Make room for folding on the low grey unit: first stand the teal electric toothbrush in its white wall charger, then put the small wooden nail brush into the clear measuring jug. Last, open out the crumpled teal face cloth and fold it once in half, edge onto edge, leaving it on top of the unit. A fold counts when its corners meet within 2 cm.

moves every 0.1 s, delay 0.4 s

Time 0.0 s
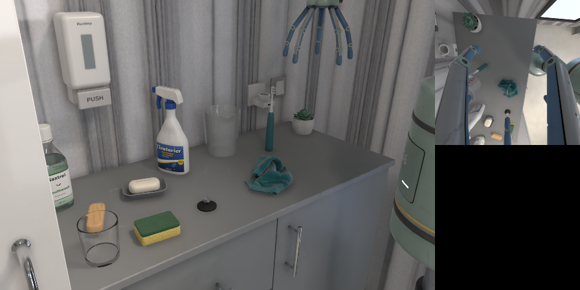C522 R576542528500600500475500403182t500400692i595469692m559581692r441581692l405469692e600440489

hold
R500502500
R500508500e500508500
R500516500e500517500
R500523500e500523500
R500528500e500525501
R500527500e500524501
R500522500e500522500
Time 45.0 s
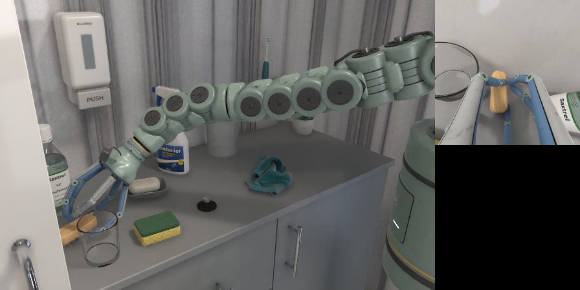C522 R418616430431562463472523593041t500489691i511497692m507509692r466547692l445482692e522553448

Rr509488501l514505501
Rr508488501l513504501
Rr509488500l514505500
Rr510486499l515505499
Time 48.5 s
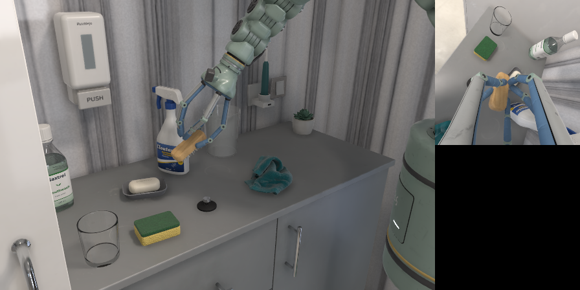C522 R484580473446583487478501598029t500489691i511497692m507509692r477532694l461487694e557481454

R529484537506500495500
R527486538506500495500
R521489541506500496500
R515491544505500496500
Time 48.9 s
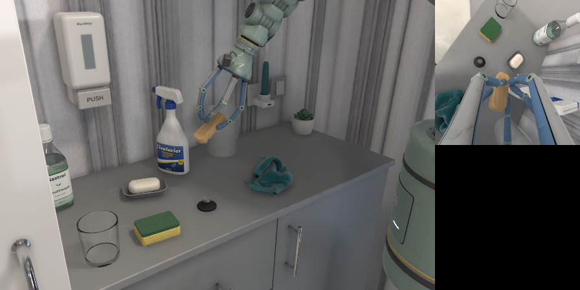C522 R497574488452588495478494597029t500489691i511497692m507509692r477532694l461487694e563476458

R508495547505501496500
R500497549505501497500
R493499547504500498500
R488500547503500499500e506522549
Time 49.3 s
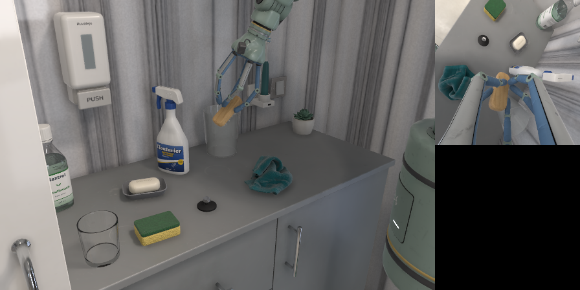C522 R507568505458591503478487597029t500489691i511497692m507509692r477532694l461487694e568474467

R486501547502500500500e500523547
R487503545503500499500e492525540
R490505539503500499500e489525529
R493504529503500499500
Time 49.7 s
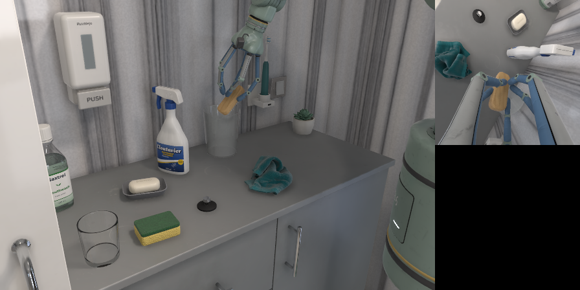C522 R508567526463593508477483596029t500489691i511497692m507509692r477532694l461487694e572481486

R496502516
R499500505501501500500
hold
hold
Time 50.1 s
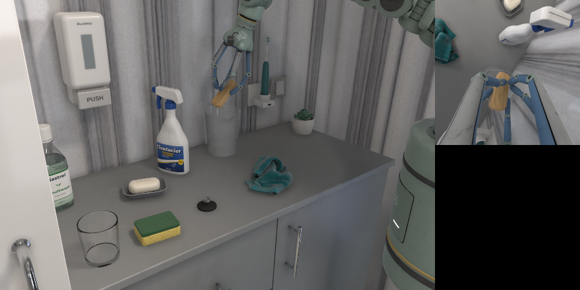C522 R503569544465593511477480595029t500489691i511497692m507509692r477532694l461487694e568493500

R500500501
R499503501501500500500
R498511501503500499500
R498519501
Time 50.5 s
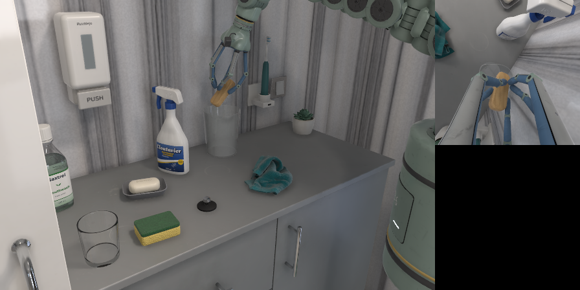C522 R502569546465593512478479595029t500489691i511497692m507509692r477532694l461487694e568494501

R498523502501500498500
R497523504
R497524504499500499500
R498524503498500499500
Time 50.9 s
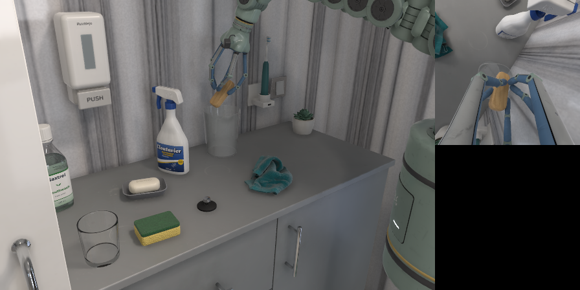C522 R502572547466593514478477595029t500489691i511497692m507509692r477532694l461487694e567495500

R497523504499500499500
R497522504499500499500
R499519503499500498500
R498516502
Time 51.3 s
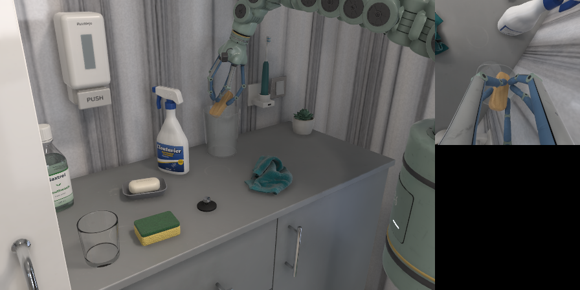C522 R501582548468594513477479595029t500489691i511497692m507509692r477532694l461487694e564504503

R498513503
R498511502500500500500
R499511502499500499500
R499510501
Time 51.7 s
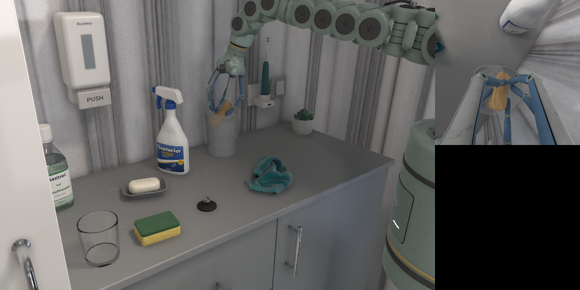C522 R500591549470595511477481595029t500489691i511497692m507509692r477532694l461487694e562514505

R500506501
hold
R500500500
hold
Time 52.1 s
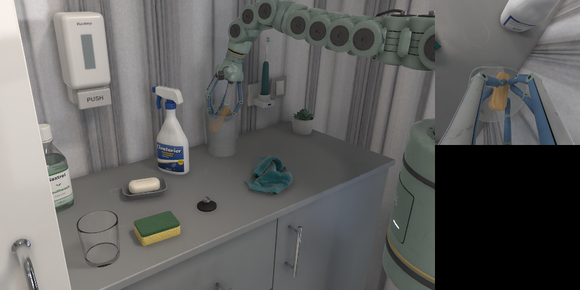C522 R500596550471595510477482596029t500489691i511497692m507509692r477532694l461487694e560522506

hold
Rr495507500l495498500
Rr491512500l491497500
Rr490514500l487496500
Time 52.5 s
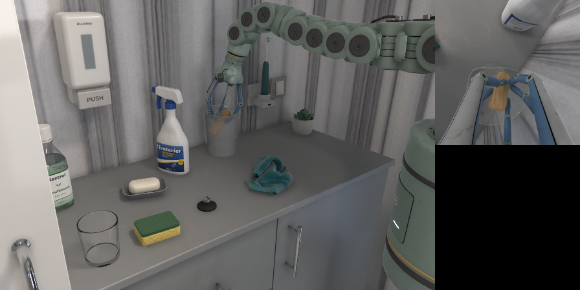C522 R500596550470595511477482596029t500489691i511497692m507509692r477532694l461487694e559522505

Rr494508500l488496500
Rr499501500
Rr503495500l497499500
Ri503499501r507491500l504501500
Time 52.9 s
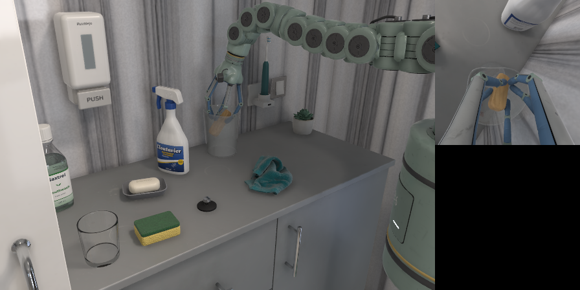C522 R500596550470595511477482596035t500489691i511497692m507509692r471540694l456486694e559522505

Ri505498501r509488499l510503499
Ri505498501r503496500l514505499
Ri505498501r498502500l506502500
Ri503499501l499500501
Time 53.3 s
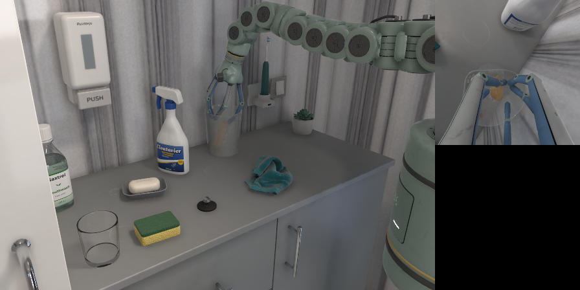C522 R500596550471595511477482596036t500489691i509497691m507509692r470541694l451484695e559522505

Ri500500501r497504500l495498501
Ri497501500l496499500
R501496499i494502499e502500502
R502488498l498499499
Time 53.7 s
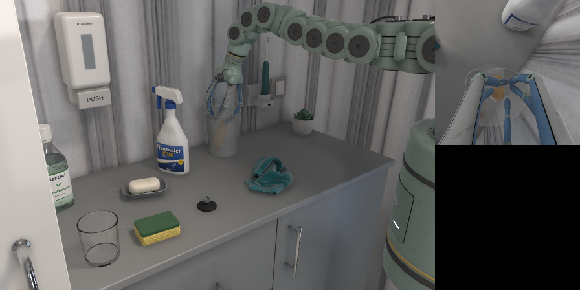C522 R500596550471595511477482596032t500489691i513496692m507509692r474535694l462488694e559522505

R502481498501500501500i499500500r499501499l497499499
R502477497i501500500r499501498l497499498
R503476496501500501500
R503475495501500502500i501500500
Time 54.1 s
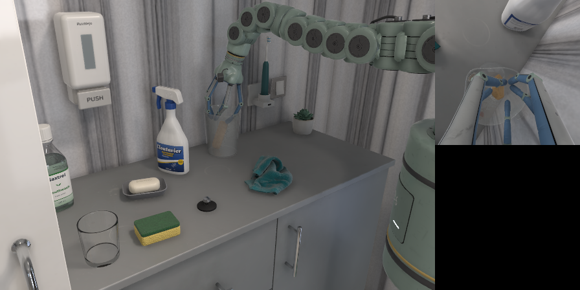C522 R500595550470595511477482596034t500489691i510497692m507509692r473538694l458486694e560521505

R505474493501500502500l499500499e513491498
R507472491501500502500e515489496
R507474490501500502500e518477495
R508478491501500502500e518474494
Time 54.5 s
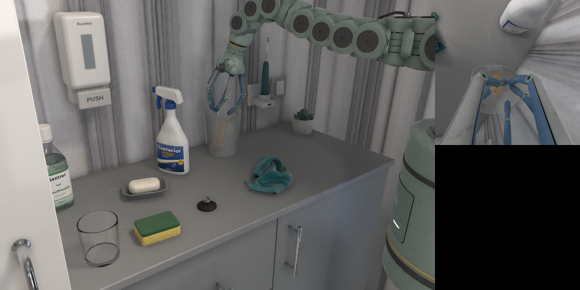C522 R501586549469594513477480595035t500489691i510497692m507509692r472539692l455485692e565515505

R505486494e511483497
R502496497
hold
R500499499
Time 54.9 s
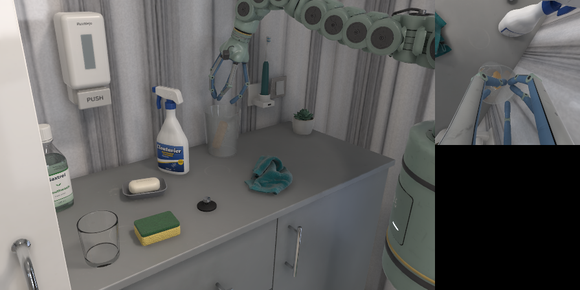C522 R503574545467593515478477595035t500489691i510497692m507509692r472539692l454485692e571507502

hold
hold
R505501492499499499500t500488500i512496500m507509500r515479500l524508500
R510501483497498497500t500483500i517495500m510514500r512484500l519506500
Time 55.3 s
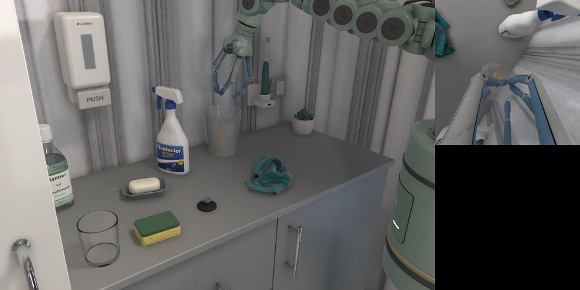C522 R504572544466593515478477595035t500489691i510497692m507509692r472539692l454485692e573505502

R517500473495497496500t500480500i520493500m512517500r506492499l509503500
R521501465493495495500t500482500i518494500m511515500r495507499l492497500e515485492
R526502458491494493500t500483500i517494500m511514500r491513500l485495500e514472485
R528502454490495492500t500483500i517494500m510514500r489515500l484495500e509467481
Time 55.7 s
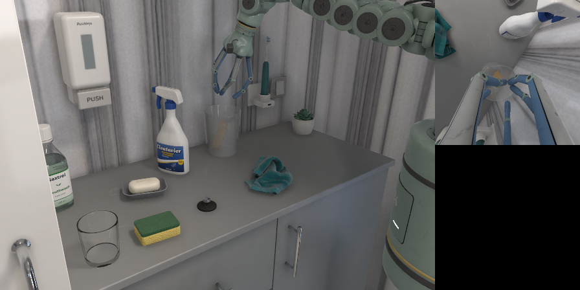C522 R505573542467593514477478595034t500482692i516495692m510514692r479529693l465489692e574505501

R528502452490495492500t500483500i517494500m511514500r489515500l483495500e505469476
R530502453490494492500t500483500i517494500m511515500r489515500l483495500e500471473
R529502452489494492500t500483500i517494500m511515500r490514500l483494500e494473469
R527502454489495492500t500486499i514495499m509512499r491512499l486495499e486475465
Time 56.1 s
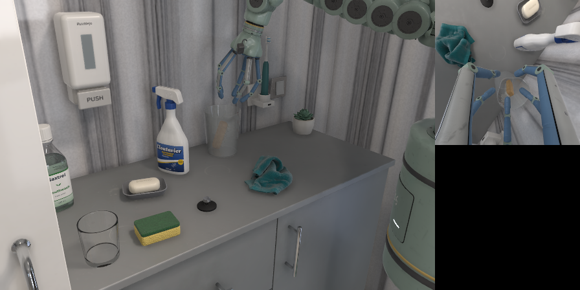C522 R515574525474597503469489595070t500458692i539487692m524533692r476533692l460487692e580496495

R525501457491495493500e479478463
R522500460492495494500t500496500e478481465
R517499467493496495500r499501500e483485475
R512500475495496495500e487491487
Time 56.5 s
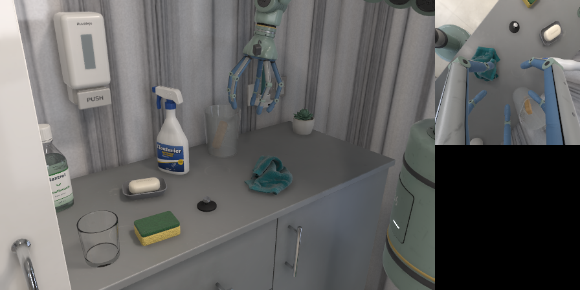C522 R528575505485598487462506592116t500436692i561480692m538552692r462552692l439480692e578485481

R506500486
R502501494498499498500
hold
hold
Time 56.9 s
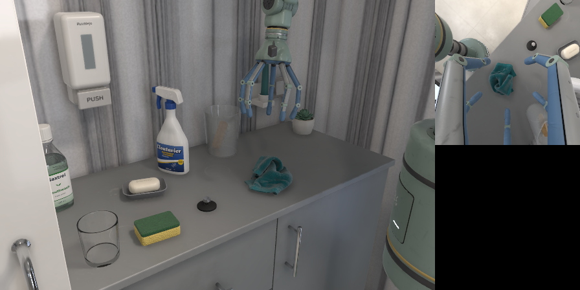C522 R537575490492597477458518589128t500429691i567478691m541557691r459557691l433478691e571478470

hold
R501503503498504499500t500506500i494502500m497495500r503495500l505502500
R501508508495508498500t500512500i489504500m493491500r507491500l511503500e503505525
R500513513491513498500t500512500i488504500m493490500r508490500l512504500
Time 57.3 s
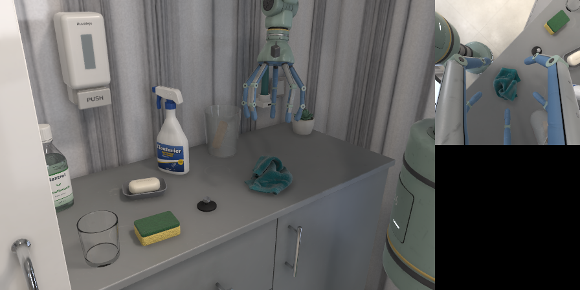C522 R538576487495597475457521588128t500429692i567478691m541557691r458557691l433478691e571478470

R500517515488516497500i488504500m493490500r507490500l512504500
R501518518487519497500t500503500i488504500m493490500r507490500l512504500
R502520519487520497500t500503500i488504500m493490500r507490500l512504500
R501519519487520497500t500506500i489504500m493490500r507490500l511504500
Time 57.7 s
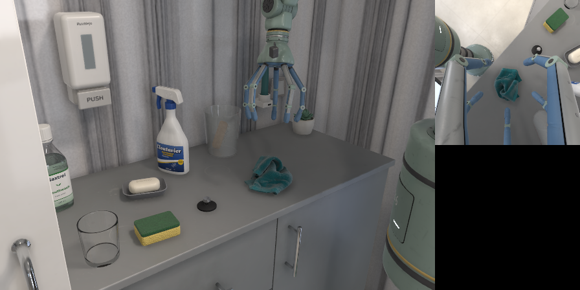C522 R538578489495595470464526590112t500438692i559481691m537550691r463551691l441481691e573481479

R502519518487520497500t500510500i489504500m493490500r507491500l511504500
R502520518487520497500t500512500i489504500m493491500r507491500l511504500
R502521518487519497500t500512500i496501500m497496500r503496500l504501500
R502523518487519496500t500512500i496501500m497496500r503496500l504501500
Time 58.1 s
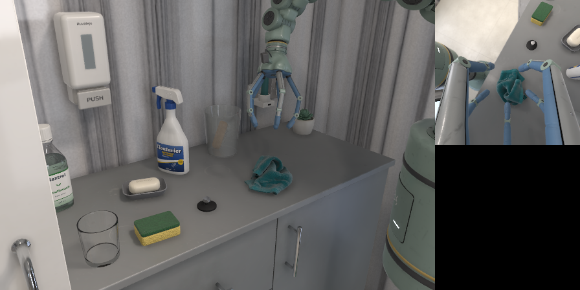C522 R538585496489588455491544589088t500444692i544486691m528538691r472539691l455486691e580494501

R501526517488518497500t500504499i494502499m496495499r503495499l506502499
R501529514492512498500t500515496i475508493m485479493r515479493l525508493
R500530512496506499500t500504500i499500500m500500501r501499500l501500500
R499528507t500511498i490503497m493491497r507491497l511503497
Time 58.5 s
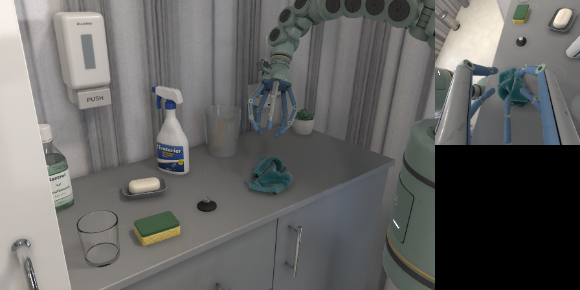C522 R539593502478579442518561577063t500459692i534489691m521529691r479530691l466489691e587510515

R500522506t500496502i513496504m508511504r492511504l487496504
R500512502e502513501
Re503503500
Ri504499501
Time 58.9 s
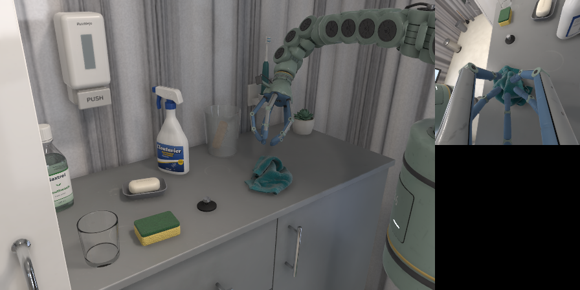C522 R538605508472573438531568566039t500470690i522493689m514519689r486519689l478493689e590527521

hold
hold
hold
hold
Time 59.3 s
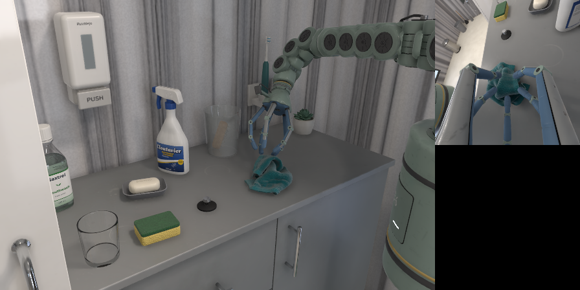C522 R538609509472573438531568567053t500467691i531490691m519526692r481527691l469490691e590531521

hold
R500506501
R500512500
R500515500
R500514500
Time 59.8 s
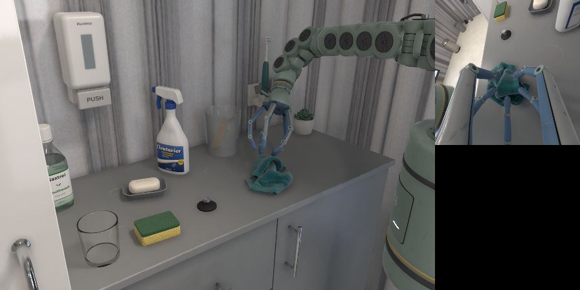C522 R538609509472573438531568567054t500467691i531490692m519527692r480527691l469490692e590531521

R500514500
R500513499e495502499
R500508499e495498499
Re498498499
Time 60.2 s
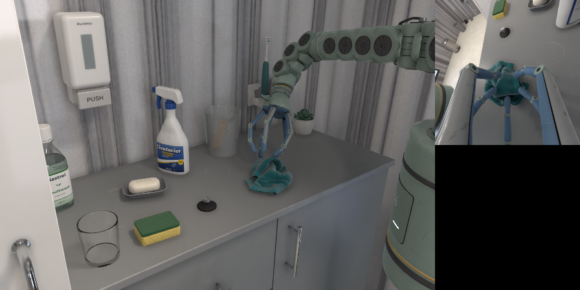C522 R539614509472573438531568566054t500467691i531490692m519527692r480527691l469490692e590536522

hold
hold
hold
R500500500
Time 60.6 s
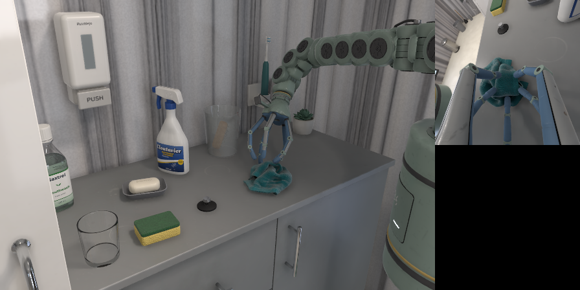C522 R539618509472573438531568566054t500467691i531490692m519527692r480527691l469490692e589537522

hold
Rt500502500i497501500m498497500r502498500l503501500
Rt500504500i495502500m497495500r503496500l505502500
Rt500504500
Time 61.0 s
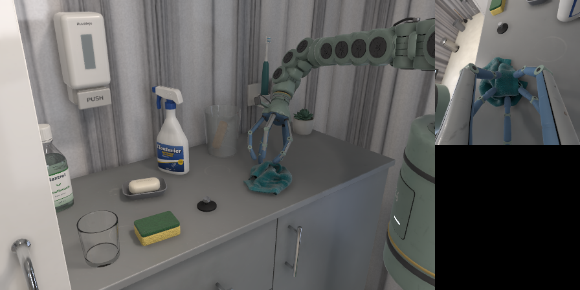C522 R539618509472573438531568567054t500467691i531490692m519527692r480527691l469490692e589537521

Rt500504500i495502500m497495500r503496500l505502500
Rt500504500i495502500m497495500r503496500l505502500
Rt500504500i495502500m497495500r503496500l505502500
Rt500504500i495502500m497495500r503496500l505502500
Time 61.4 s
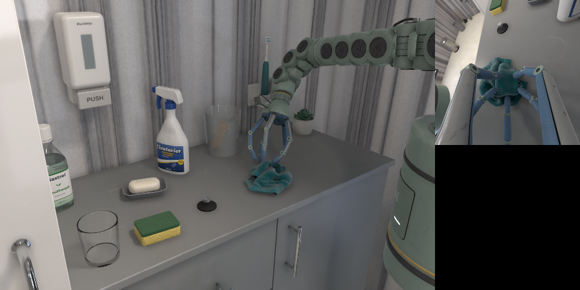C522 R539618509472573438531568567047t500470691i528491692m517523692r482524691l472491692e589538521

Rt500504500i495502500m497495500r503496500l505502500
Rt500504500i495502500m497495500r503496500l505502500
Rt500504501i495502500m497495500r503496500l505502500
Rt500504501i495502500m496495500r503496500l505502500
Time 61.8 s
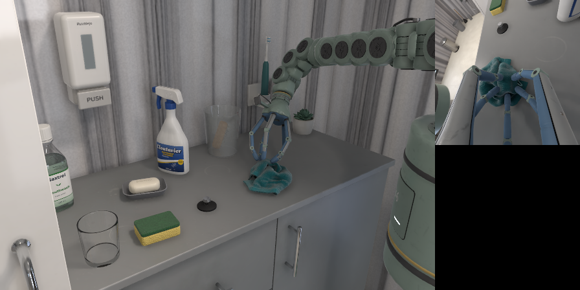C522 R539618509472573438531568567035t500475691i522493692m513518692r486520691l478493692e589538521

Rt500505500i495502500m496495500r503496500l505502500
Rt500506500i495502500m496495500r503496500l506502500
Rt500506499i495502499m496494499r503495499l506502499
Rt500505500i494502500m495493499r504495500l507502499
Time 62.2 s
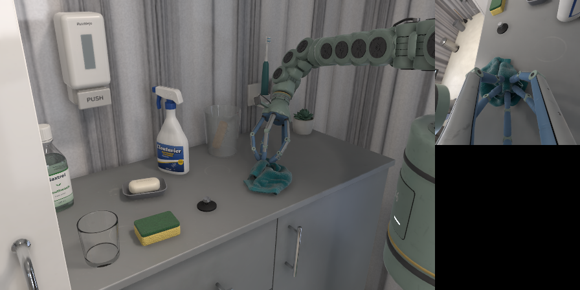C522 R539618509472573438531568567024t500480692i516495692m509513692r489515692l484495692e589538521

Rt500506500r504494500l508503499
Ri494502500m494492498r505494499
Rt500507499i493502499m497496498r503495498l505502498
Rt500504498i492503498
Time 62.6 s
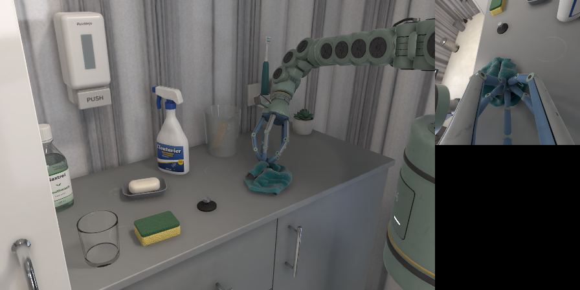C522 R539618509472573438531568567015t500487692i511497692m507510693r491513692l486495693e589538521

Rt500505498i495502498m495494497r504495497l507502497
Rt500519492i476508488m483477487r516478488l527509488
Rt500533483i458514473m472461472r528462474l546515473
Rt500543474i445518459m465451458r535452461l557519460
Rt500541475i447517461
Rm466453459
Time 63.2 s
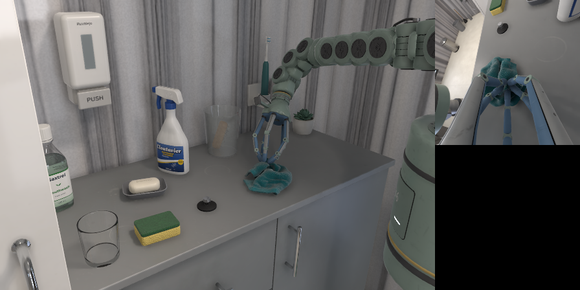C522 R539618509472573438531568567013t500489693i508497693m507509694r491512693l487496694e589538521

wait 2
R499490498503500499500
R499479497506499499500
R501466496509498498500
R504461494511498496500e494435480
R508457492512497496500l554518462e493432473
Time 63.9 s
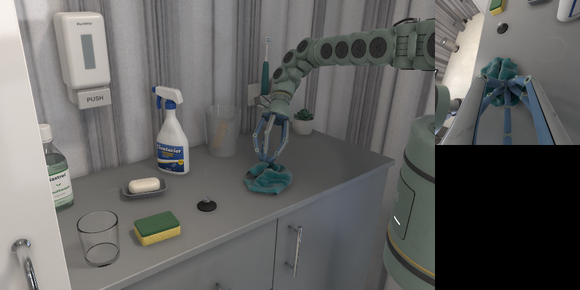C522 R539618509472573438531568567007t500492691i506498692m505507693r493510692l490497692e588534521

R513458493512497496500
R518458493512496496500
R523458492513495496500
R526458491513494495500
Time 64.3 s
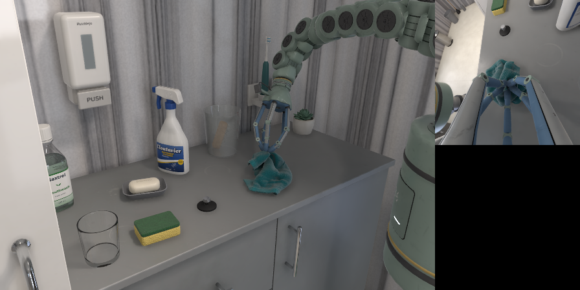C522 R540604507476582449532557576007t500492691i506498692m505507693r493510692l490497692e585507513

R525459491513494495500t500540476
R526460491512494495500
R527460489511494496500
R527461489510493496500
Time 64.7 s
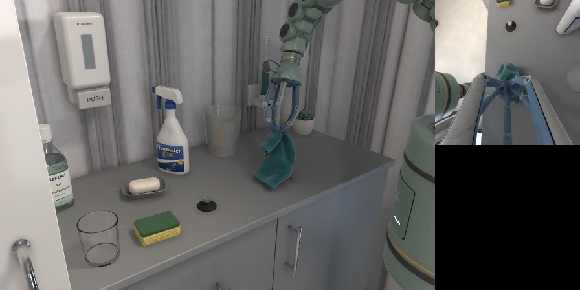C522 R549588505483592464530540587007t500492691i506498692m505507693r493510692l490497692e583481495

R527462490510493496500
R528463489509492495500e504474457
R528462489508492495500e505477459
R527464490507493496500e508479463
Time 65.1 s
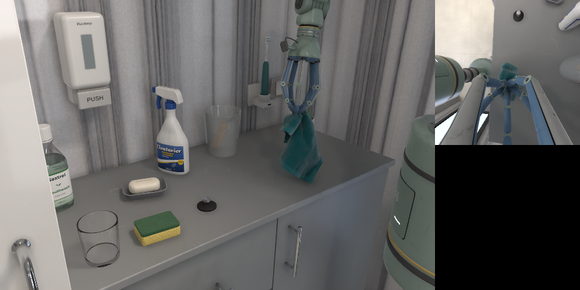C522 R561571502490597480525522594007t500492691i506498692m505507693r493510692l490497692e584463475

R526466491506493497500e509481466
R521472491505494497500e507485473
R515479493503495497500e506489480
R508489496
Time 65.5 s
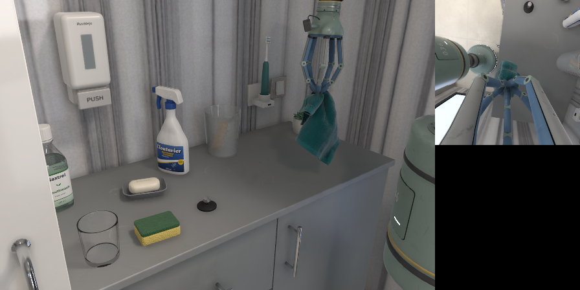C522 R574556498496600493516507598007t500492691i506498692m505507693r493510692l491497692e588452456

R503495499500498499500
hold
hold
R500501500500500499500
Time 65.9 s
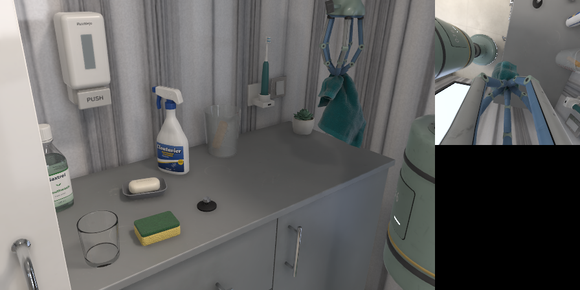C522 R582545495499600500509500600007t500492691i506498692m505507693r493510692l491497692e591447447

hold
hold
hold
hold
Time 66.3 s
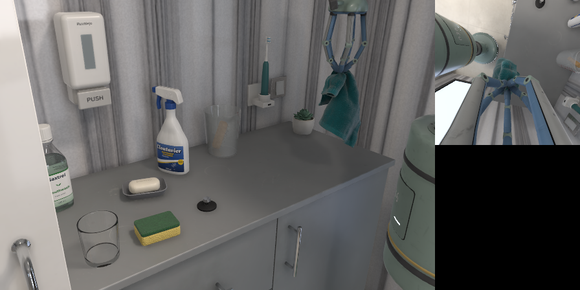C522 R583545495500600500508500600007t500492691i506498692m505507693r493510692l491497692e590447447

hold
hold
hold
hold
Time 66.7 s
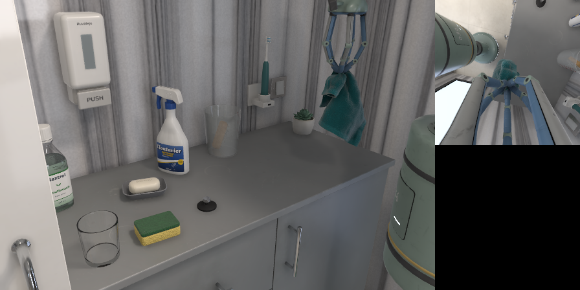C522 R583545495501600500508500600007t500492691i506498692m505507693r493510692l491497692e590447447

hold
hold
hold
hold
